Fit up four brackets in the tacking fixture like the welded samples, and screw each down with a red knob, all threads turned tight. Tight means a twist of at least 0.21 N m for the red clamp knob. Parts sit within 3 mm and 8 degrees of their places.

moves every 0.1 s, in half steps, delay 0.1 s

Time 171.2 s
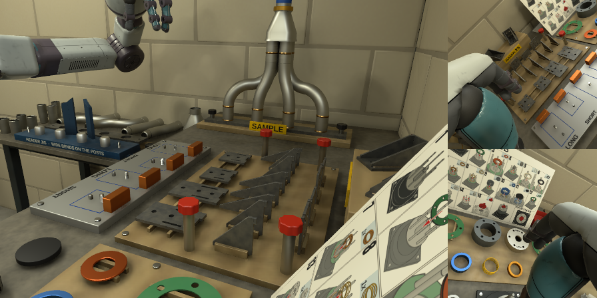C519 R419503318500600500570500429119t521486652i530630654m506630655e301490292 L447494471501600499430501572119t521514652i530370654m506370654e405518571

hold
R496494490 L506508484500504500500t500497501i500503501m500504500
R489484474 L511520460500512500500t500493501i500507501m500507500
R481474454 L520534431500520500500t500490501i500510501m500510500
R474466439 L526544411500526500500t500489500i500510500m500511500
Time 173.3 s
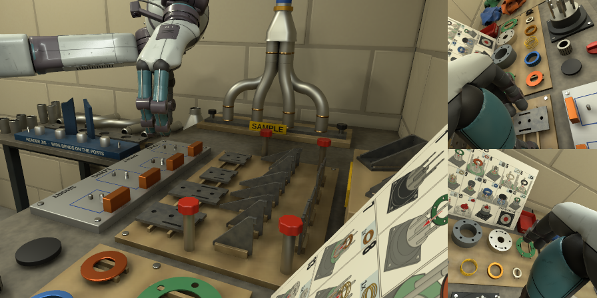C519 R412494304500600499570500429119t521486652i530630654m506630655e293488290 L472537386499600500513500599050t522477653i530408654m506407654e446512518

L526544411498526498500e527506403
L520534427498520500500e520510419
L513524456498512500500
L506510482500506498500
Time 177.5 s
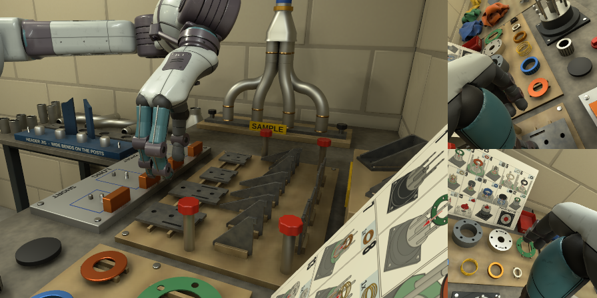C519 R412494304501600500570499429119t521486652i530630654m506630655e299486274 L477545368500600499531501595050t522477653i530407654m506407654e451503497

R444500474500510502500 L464500451500510500500 B507498523
R446500475500508500500 L466498453500510500500 B507498522
R451500475500508500500 L468498457500508500500 B507498521
R452502477501508502500 L470500459500508500500 B507498520
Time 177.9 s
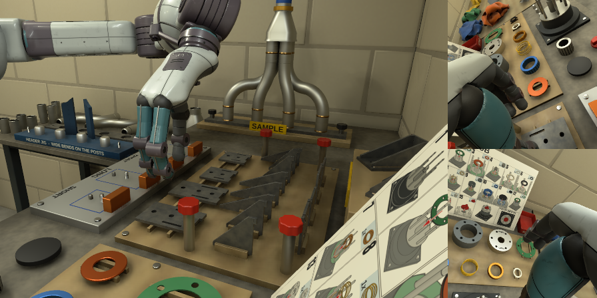C519 R412494304501600499570499429119t521486652i530630654m506630655e302488270 L478546368500600499530501595050t522477653i530407654m506407654e451503497

R458500480501506502500 L473500463498506499500 B506498518
R464500481500506500500e462498495 L476500468498506499500 B505498516
R467498483500506500500 L479500473500506500500e503506476 B504498514
R471498486500504500500 L481498475 B504499512
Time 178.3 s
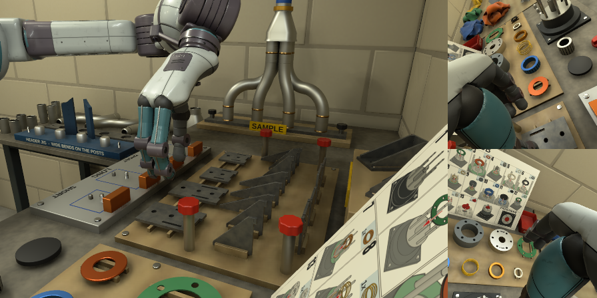C519 R413494304500600500570499429119t521486652i530630654m506630655e305489267 L478546369500600499530501595050t522477653i530407654m506407654e450503498

R476500490500504500500 L486502480500504500500 B503499510
R484500492 L491500484 B502500507
R489498494 L493500491 B501500505
R492498497
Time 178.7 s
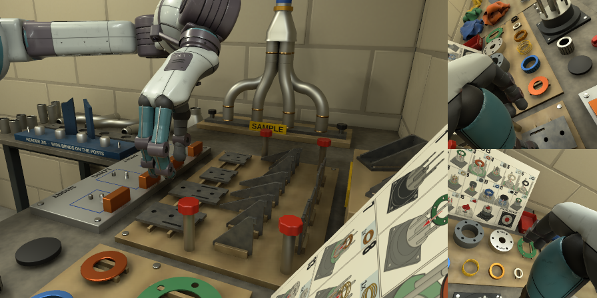C519 R413494305501600500571499429119t521486652i530630654m506630655e306489266 L478546369500600499530501595050t522477653i530407654m506407654e450503498

L498498499
hold
hold
hold
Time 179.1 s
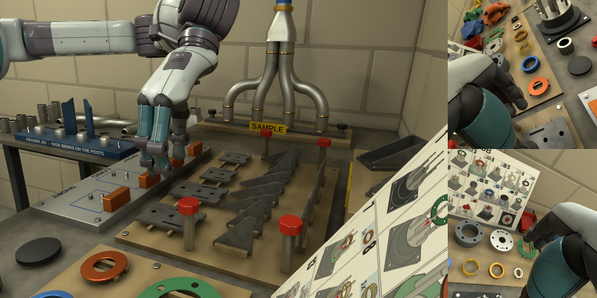C519 R412494305501600500571499429119t521486652i530630654m506630655e306489266 L478545369500600499530501596050t522477653i530407654m506407654e450503498

hold
hold
E490505
E464516
E431530
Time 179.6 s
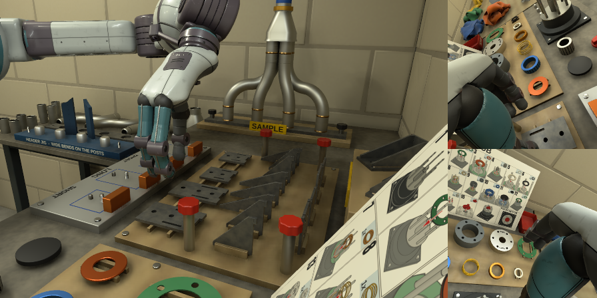C519 R412494305500600500571499429119t521486652i530630654m506630655e306489266 L478545369500600499530501596050t522477653i530407654m506407654e450503498

E404542
E396546
E410540
E441526
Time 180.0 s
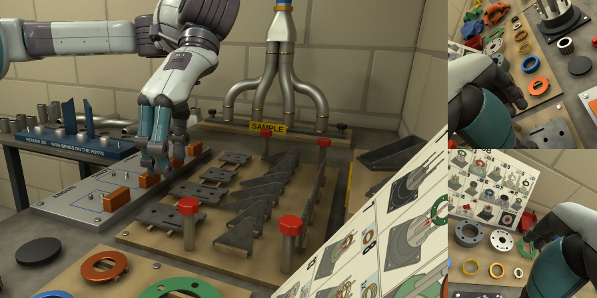C519 R412494305500600500571499429119t521486652i530630654m506630655e306489266 L478545369500600499530501596050t522477653i530407654m506407654e450503498

hold
hold
hold
hold
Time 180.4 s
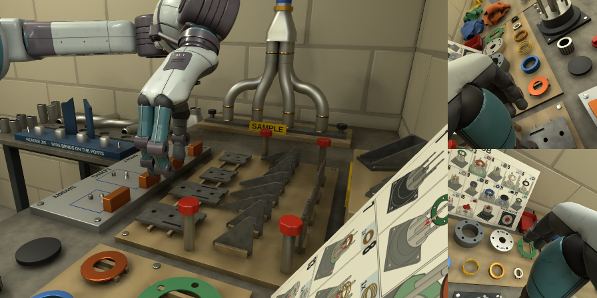C519 R412494305500600500571499429119t521486652i530630654m506630655e306489266 L478546369500600499530501596050t522477653i530407654m506407654e450503498

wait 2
L497522496e500496500
L497546492500502500500e500492498
L497570492e501488494
L499576494e500498498
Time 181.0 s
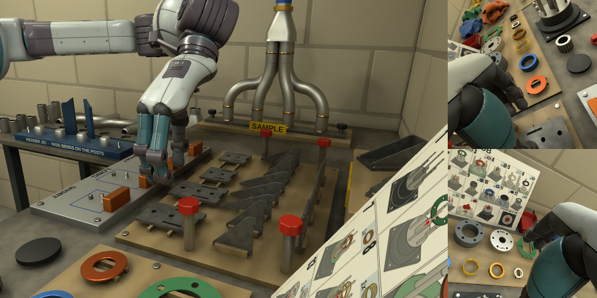C519 R412494305500600500571499429119t521486652i530630654m506630655e306489266 L477550368500600499530501595050t522477653i530407654m506407654e450502498

L497570496
L498554498
L500528500
hold
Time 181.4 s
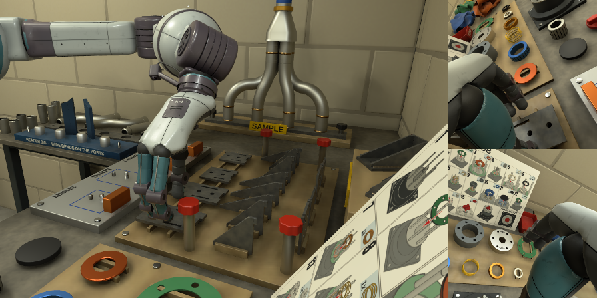C519 R412494305500600500571499429119t521486652i530630654m506630655e306489266 L477564367500600499530501595050t522477653i530407654m506407654e450504497

L500500500
L500500500500502500500
hold
L500500500
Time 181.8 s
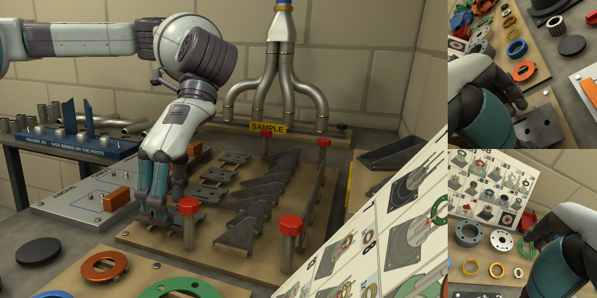C519 R412494305500600500571499429119t521486652i530630654m506630655e306489266 L477565367500600499531501595050t522477653i530407654m506407654e450504497

L500502500
L500510500
L500518500498498500500
L498516500
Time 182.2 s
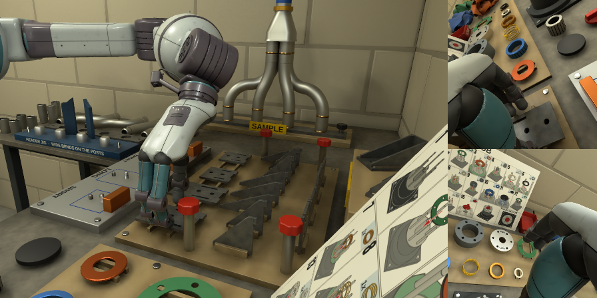C519 R412494305500600500571499429119t521486652i530630654m506630655e306489266 L477566367500600499531501595050t522477653i530407654m506407654e450505497

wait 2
Lt500501500
Lt500499500i500501500m500502500
Lt500496500i500504500m500505500
hold
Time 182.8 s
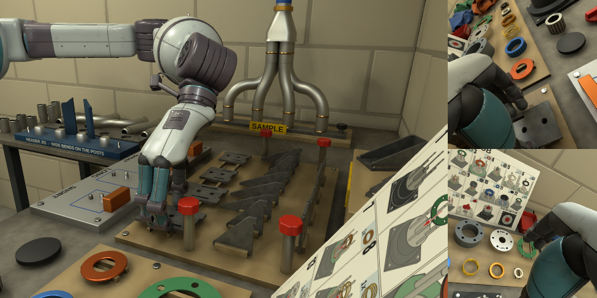C519 R412494305500600500571499429119t521486652i530630654m506630655e306489266 L477567367500600498530502595049t521477653i530407654m506408654e450505497

Li500504500m500499500
L502504500t501495500i500504500m500499500
Li500504500
Li500505500
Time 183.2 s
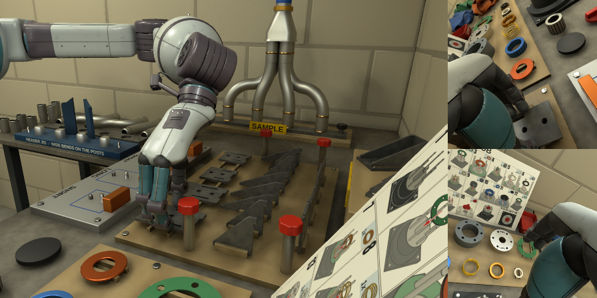C519 R412494305501600500571499429119t521486652i530630654m506630655e306489266 L477567367500600498530502595044t521475653i530412654m506408655e450505498

Lt500495500i500505500
Li500505500
Lt500496500i500505500
Lt500499500i500501500
Lt501496499i500503499m500502499
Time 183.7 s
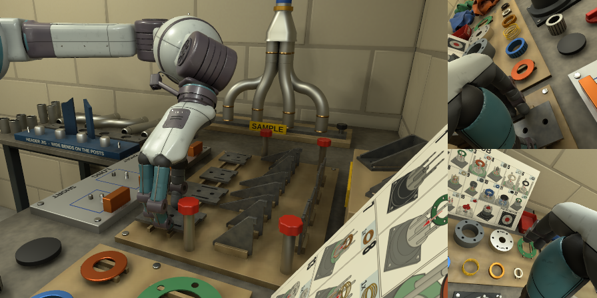C519 R412494305501600500571499429119t521486652i530630654m506630655e306489266 L477566367500600498530502595039t521472653i530416655m506409654e450505497

Lt501491498i500506498m500503499
Lt501488498i500508498m500504499
hold
Lt501488498
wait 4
L500504500
L500502500
L500494500
L500484500
L502470500
L500466500
L500474500
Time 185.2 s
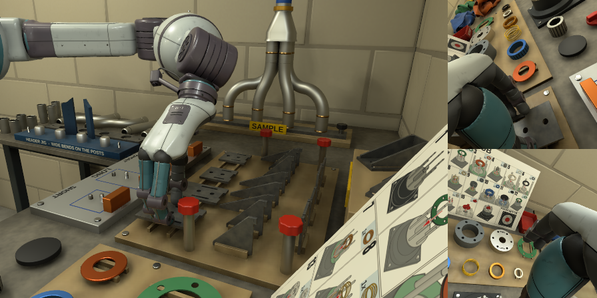C519 R413494305500600500571499429119t521486652i530630654m506630655e306489266 L477564367500600498530502595038t521471653i530416655m506409654e450504498

hold
hold
hold
L490486512
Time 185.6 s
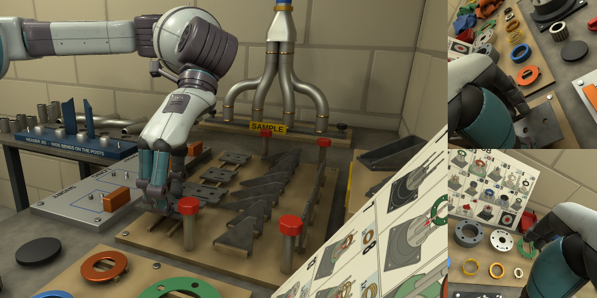C519 R412494305500600500571499429119t521486652i530630654m506630655e306489266 L477561367500600498530502595038t521471653i530416655m506409654e450502498

L478476526
L462476550
L451490566e485494572
L445496575e480498581
